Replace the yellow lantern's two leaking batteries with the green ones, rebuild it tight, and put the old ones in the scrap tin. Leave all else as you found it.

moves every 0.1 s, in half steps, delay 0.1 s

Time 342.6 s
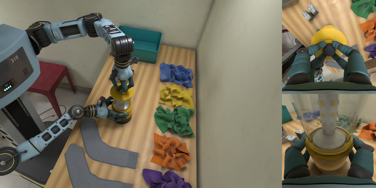C549 R489698393588527538540500408097t518444631i519558631m481557632r481444632e388684316 L490660393500600500582500442020t519518631i519482631m481482631r481518631e453623458

L498498499500352500500t500502500i500498500m500498500r500503500
L498498499500348500500
L496500499500346500500r500499500e499492498
L498500499500348500500
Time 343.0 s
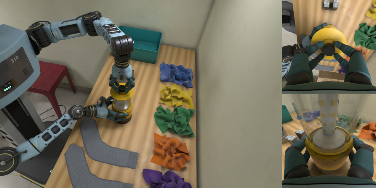C549 R489698393588527538540500408097t518444631i519558631m481557632r481444632e388684316 L490660393500600500597500524025t519520631i519480631m481480631r481521631e452622458

L498498499500346500500
L498498499500346500500e497490497
L498498499500346500500
L496500499500348500500
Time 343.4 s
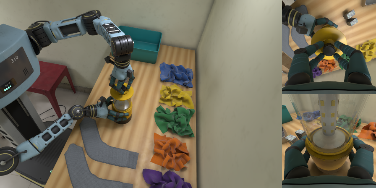C549 R489698393588527538540500408097t518444631i519558631m481557632r481444632e388684316 L490660393500600500542500591024t519520631i519480631m481480631r481520631e452620458

L498498501500348500500e497488497
L498498501500348500500
L498498499500346500500
L498500499500346500500e497490497
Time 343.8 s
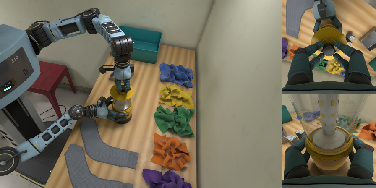C549 R489698393588527538540500408097t518444631i519558631m481557632r481444632e388684316 L490660393500600500456500590024t519520631i519480631m481480631r481520631e451618458

L496498499498346499500
L496498499498346499500
L496498499500348500500e495488496
L498500499500348500500
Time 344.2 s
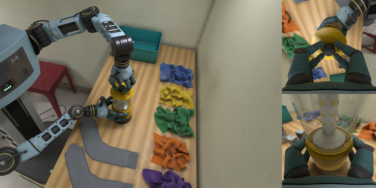C549 R489698393588527538540500408097t518444631i519558631m481557632r481444632e388684316 L490660393500600500403500522024t519520631i519480631m481480631r481520631e451617458

L498498499500348500500
L498500501500346500500e495486496
L498498501500346500500
L498498499500346500500
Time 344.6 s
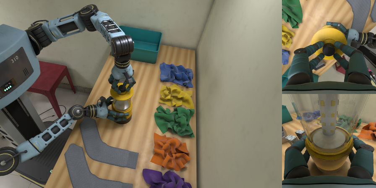C549 R489698393588527538540500408097t518444631i519558631m481557632r481444632e388684316 L490660393499600500421499439024t519520631i519480631m481480631r481520631e450614458

L498498499500346500500e495484495
L498498499500346500500
L498500499500356500500
L496500499501396498500
